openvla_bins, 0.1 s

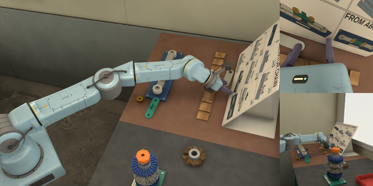R 359 -8 1309, 84 46 30, 3 50 -86, 72. Base. Camera 1056, -10 -65 -75

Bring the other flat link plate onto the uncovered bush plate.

125 134 124 131 124 133 255 128 128 128
